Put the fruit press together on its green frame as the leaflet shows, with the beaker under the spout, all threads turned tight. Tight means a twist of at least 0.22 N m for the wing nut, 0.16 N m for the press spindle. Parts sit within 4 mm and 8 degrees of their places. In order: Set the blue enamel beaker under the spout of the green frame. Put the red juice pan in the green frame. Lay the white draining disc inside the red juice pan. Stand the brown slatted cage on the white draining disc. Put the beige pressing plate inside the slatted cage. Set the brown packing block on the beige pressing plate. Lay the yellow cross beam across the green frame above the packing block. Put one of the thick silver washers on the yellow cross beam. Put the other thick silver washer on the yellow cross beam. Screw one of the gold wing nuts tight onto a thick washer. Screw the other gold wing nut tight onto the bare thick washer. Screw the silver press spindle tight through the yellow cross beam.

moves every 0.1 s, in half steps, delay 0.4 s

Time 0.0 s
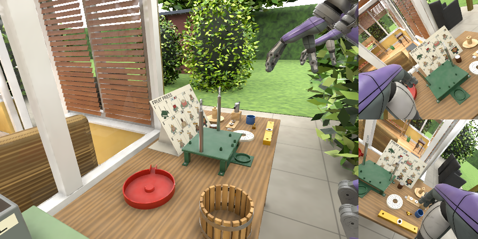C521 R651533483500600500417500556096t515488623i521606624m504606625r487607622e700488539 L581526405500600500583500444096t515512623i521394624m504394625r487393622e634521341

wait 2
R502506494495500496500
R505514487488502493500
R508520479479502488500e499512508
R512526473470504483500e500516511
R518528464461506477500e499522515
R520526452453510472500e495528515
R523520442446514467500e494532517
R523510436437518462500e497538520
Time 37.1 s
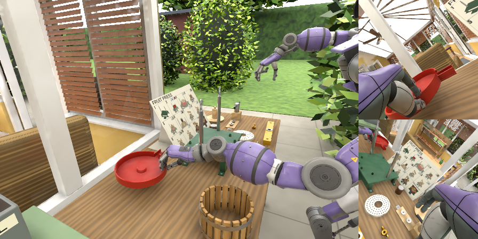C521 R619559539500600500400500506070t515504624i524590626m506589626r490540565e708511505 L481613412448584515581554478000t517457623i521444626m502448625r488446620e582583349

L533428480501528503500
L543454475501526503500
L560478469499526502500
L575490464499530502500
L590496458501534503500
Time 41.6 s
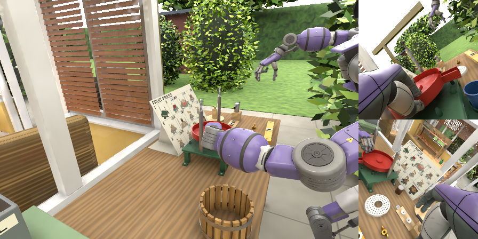C521 R619559539500600500400500506070t515504624i524590626m506589626r490540565e708511505 L532605443509585552489553416000t515458623i521445625m507447625r487444621e572570345

L501512498m500514492r501508497
L501512498
hold
hold
Lt498464479m499513493
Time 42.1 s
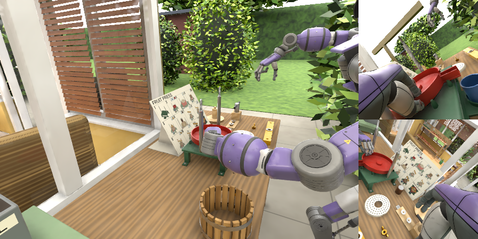C521 R619559539500600500400500506070t515504624i524590626m506589626r490540565e708511505 L532611444509585552490553416000t515458623i521445626m504447625r487444621e574573348

hold
hold
hold
L501498498
L501500498
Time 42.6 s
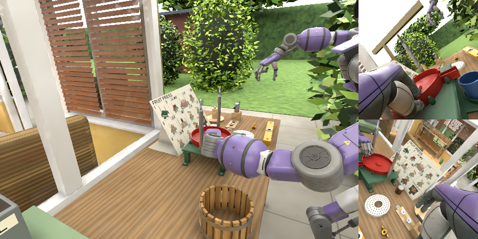C521 R619559539500600500400500506070t515504624i524590626m506589626r490540565e708511505 L532612444509585552490553416000t515458623i521445626m507447625r487444621e574573348

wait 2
Rm500499500
Rt500497501i498505500m499488497
Rt500491501i495511500m499465480 Lt499464479m496514491r501508496
Rt500487499i493514498m500460462
Rt500488498i493510498m501471459
Ri496505498m501489474
hold
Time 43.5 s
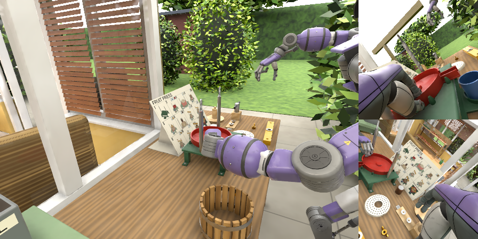C521 R619559539500600500400500506070t515503624i523591626m506585625r490540565e708511505 L532612443509585552490553416000t515458623i521445626m509447626r487444621e574573348

Rm500499494
Rm500500495
R495510496500498500500t500505501i500495501 L502500501500500500500t499481492i499516493m497508496r501504498
R484528490500494500500t500511501i500489501 Lt501500500i500501500m500501500r500501500
R475544487500486500500t500512501i500488500 L500498500t500501500i500499500m501499500r500499500
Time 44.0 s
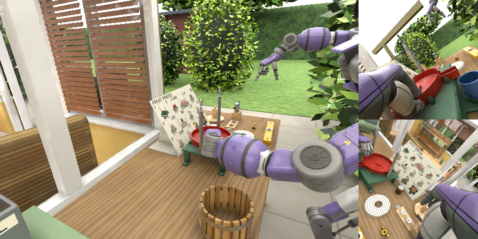C521 R619559539500600500400500506071t515488623i515604624m506544579r490540565e708511505 L532612443509585552490553416000t516458623i521445626m509447625r487445621e574573348

R471554485500474500500t500511499 Lt499501500i499499500m501498500r500499500
R469556485499466502500t500511493i500492490 L500492500t499501499i499499499m501498499r500498499
R474552484499466502500t501512486i501489483 L500484500t499502499i499498499m501498499r500497500
R474552484499466502500t501511484i501491484 L500472500t499509500i500493499m500492500r500491500
R474550484499464502500t500505497i500499499 L501460498t499517500i500488500m498488500r500489500
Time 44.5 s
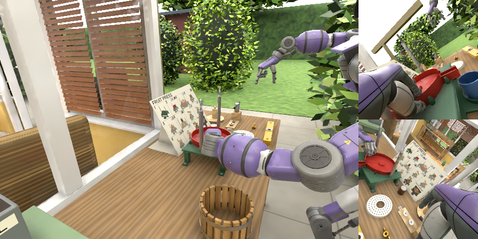C521 R616564537500600500400500501055t515498624i515592626m506544574r490540565e706512507 L532612443509585552490552415001t517460624i522443626m509446626r488444622e574573348

R473548486502464501500t500501497i500500498 L499456485t499517501i500486500m497486500r500489500e489478472
R473548486500466500500t499501499i500498498 L499462463t499510501m497490500r500492500
R473548486499466502500t500504497i501494496m500500498r500500498 L497470437498498499500m497494500
R476548485499466502500t500506498i501494498m500500497r500500497 L497478416494496500500
R474550484499464502500t500499499i500500499m500500501r500500501 L496482401493496502500r500499500e514480416
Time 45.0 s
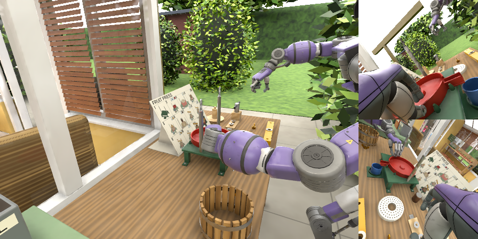C521 R608580533498600499406498465032t516515612i516580612m506544574r490540565e695522515 L532605443508585552490553416024t515473624i521433625m508435625r488433621e572570344

R473548486500464500500t500498498i499504500m500500502 L496488401494496500500e517478419
R475548487500466500500i499504500 L496488401492496499500
R475548487500466500500 L496486401491496501500
R474548484499466502500 L497486399493496502500
R474548484499466502500 L498488401492496499500
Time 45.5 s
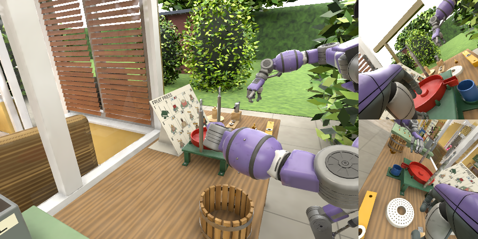C521 R601592529497600498421497439025t516519608i517574607m506544572r490540564e685527520 L532598425506587549492550414038t515480625i521427625m504427625r488427621e574566328

R473550486500466500500 L497490399491494501500e531470439
R473552486500464500500 L495496398491494501500e531470443
R472552483500464500500 L495504398492496499500e532476452
R470554483500466500500 L494510400492496499500e532480459
R471554485500472500500 L495512398491494501500
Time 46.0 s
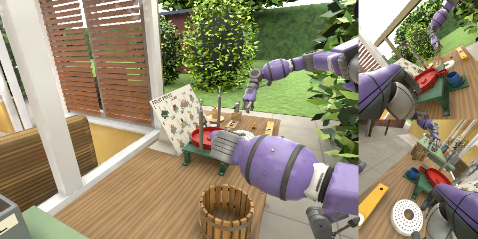C521 R593607524498600496449495414029t516516607i516578607m506544574r490540566e665537523 L531594394503591542496542410038t515480625i521427625m504426625r487426621e583558305

R477546487500484500500 L496516401491494501500
R484530490 L496516401491496501500
R492512497 L498518406494496500500
R498502499 L497514422496496499500
R500500500 L497510439
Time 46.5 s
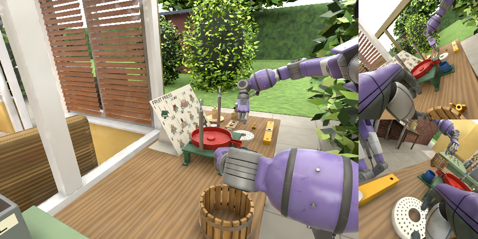C521 R586620521499600495474495403029t516516607i516578607m506544574r490540566e651546521 L529596369500593536500536407038t515480625i521427625m504426625r487426621e590554295

L499506463
L499504485
hold
L500500500
hold
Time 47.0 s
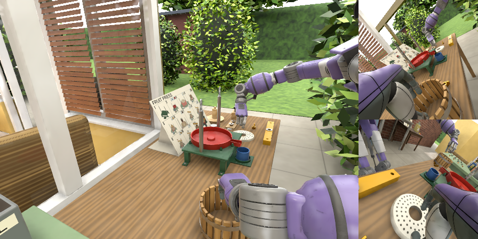C521 R584624519499600495477495403029t516516607i516578607m506544574r490540566e647548520 L529600345499595532504532405038t515480625i521427625m504426625r487426621e596551289

R500510500500498500500
R500526500
R500538500
R500540500
R500536500
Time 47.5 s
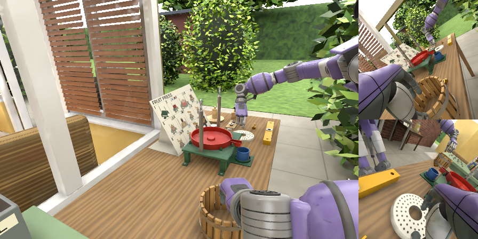C521 R584624519499600495477495403029t516516607i516578607m506544574r490540566e647548520 L528600343499595531503531405038t515480625i521427625m504426625r487426621e596551289

R500530500e486510493
R500518500
hold
hold
hold
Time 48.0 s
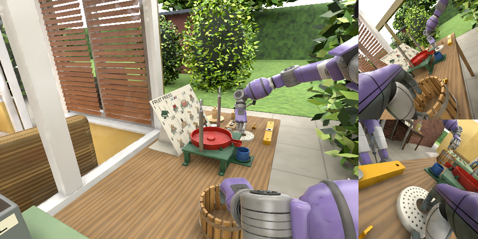C521 R584634519499600495478495403029t516516607i516578607m506544574r490540566e644553517 L528600343499595531503531405038t515480625i521427625m504426625r487426621e596551289

Rt500502500i500497500
Rt501505500i501495500
hold
Rt501505500i501495500
Rt500502499i500498499
Rt500505499i500495498m500500497r500500498
